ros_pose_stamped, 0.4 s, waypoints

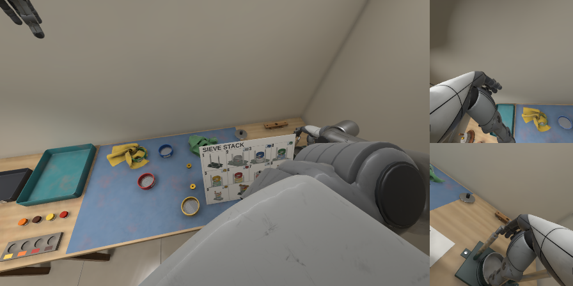R 178 -743 115, 4 6 -100, 87 -50 0, 90, tips 10 -2 133, 25 104 135, 7 104 135, -11 105 131. L 691 -61 670, 0 0 -100, -100 0 0, 104, tips 9 10 133, 25 -112 135, 6 -113 135, -11 -113 131. Base. Head -43 52. Camera 108 -56 783, 45 -42 -79, -69 -73 0
right_pose: {position: {x: 0.1785, y: -0.7432, z: 0.1147}, orientation: {x: -0.864, y: -0.502, z: -0.030, w: 0.017}}
right_gripper: {position: 0.0905}
right_thumb: {thumb_x: 0.0100, thumb_y: -0.0022, thumb_z: 0.1333}
right_index: {index_x: 0.0247, index_y: 0.1045, index_z: 0.1354}
right_middle: {middle_x: 0.0065, middle_y: 0.1044, middle_z: 0.1351}
right_ring: {ring_x: -0.0113, ring_y: 0.1050, ring_z: 0.1314}
left_pose: {position: {x: 0.6915, y: -0.0613, z: 0.6700}, orientation: {x: 0.707, y: -0.707, z: -0.002, w: 0.000}}
left_gripper: {position: 0.1037}
left_thumb: {thumb_x: 0.0088, thumb_y: 0.0099, thumb_z: 0.1331}
left_index: {index_x: 0.0249, index_y: -0.1124, index_z: 0.1349}
left_middle: {middle_x: 0.0065, middle_y: -0.1126, middle_z: 0.1353}
left_ring: {ring_x: -0.0113, ring_y: -0.1132, ring_z: 0.1313}
base: {forward: 0.0000, left: 0.0000, turn_left: 0.000}
head: {pan: -0.758, tilt: 0.900}

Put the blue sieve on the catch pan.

right_pose: {position: {x: 0.2412, y: -0.6889, z: 0.1804}, orientation: {x: -0.805, y: -0.592, z: -0.024, w: 0.018}}
right_gripper: {position: 0.0902}
right_thumb: {thumb_x: 0.0098, thumb_y: -0.0020, thumb_z: 0.1342}
right_index: {index_x: 0.0247, index_y: 0.1042, index_z: 0.1354}
right_middle: {middle_x: 0.0065, middle_y: 0.1043, middle_z: 0.1351}
right_ring: {ring_x: -0.0113, ring_y: 0.1047, ring_z: 0.1314}
left_pose: {position: {x: 0.6915, y: -0.0612, z: 0.6700}, orientation: {x: 0.707, y: -0.707, z: -0.001, w: 0.000}}
